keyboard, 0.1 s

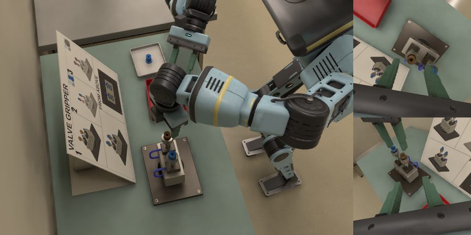R -6 1040 788, -30 56 -78, -93 0 36, 39. L -33 1060 626, -2 100 5, 53 5 -85, 48. Base. Camera 1284, -1 85 52, 100 1 0

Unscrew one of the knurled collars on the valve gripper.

L> a1 w1
